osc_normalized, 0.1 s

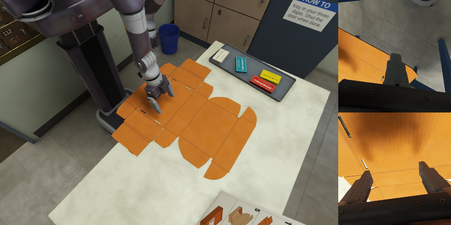R 468 -47 860, 34 3 -94, -9 100 0, 94. L 252 132 845, 30 -25 -92, -16 94 -30, 0. Base. Camera 758 -379 1519, -32 39 -86, 79 61 -1

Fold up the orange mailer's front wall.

[0.000, 0.000, 0.000, 0.000, 0.000, 0.000, -1.00, -0.011, -0.141, 0.006, -0.045, 0.000, -0.068, 1.00, 0.000, 0.000, 0.000]
